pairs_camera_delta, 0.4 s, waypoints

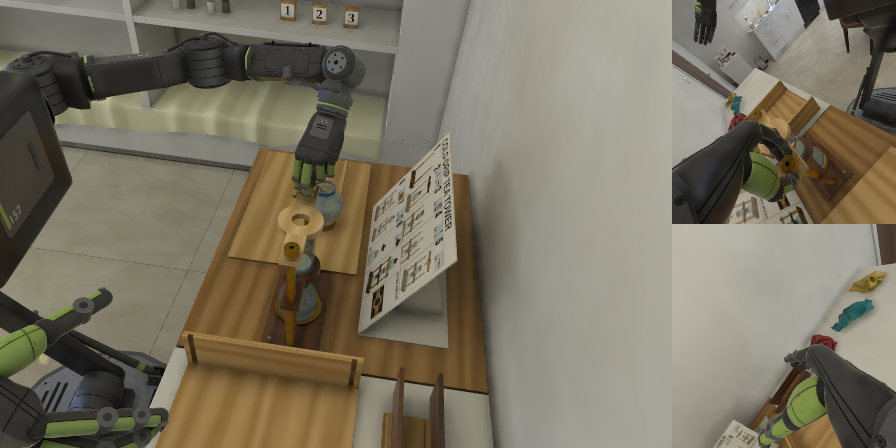R -179 114 440, 70 -18 69, 51 80 -32, 96, tips 15 -12 123, 21 106 124, 4 106 125, -13 107 122, -28 104 102. L -49 -80 1002, -6 73 68, 37 -61 70, 25, tips 18 -26 124, 24 -67 126, 6 -67 125, -10 -42 56, -22 -42 51. Base. Camera 1699, 7 -73 -68

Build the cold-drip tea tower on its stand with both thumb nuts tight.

R: position x=-1 y=-2 z=+0 rotation rx=-0.1 ry=+0.0 rz=-0.1 index index_x=+0 index_y=+0 index_z=+0 ring ring_x=+0 ring_y=+0 ring_z=+0 | L: position x=-1 y=-2 z=+0 rotation rx=+2.6 ry=-30.3 rz=-27.8 grip=+5 thumb thumb_x=-2 thumb_y=+2 thumb_z=+0 index index_x=+0 index_y=-4 index_z=+0 middle middle_x=+0 middle_y=-2 middle_z=+0 ring ring_x=+0 ring_y=+2 ring_z=+6 little little_x=+0 little_y=+1 little_z=+3 | base forward=+0 left=+0 turn_left=+0.0
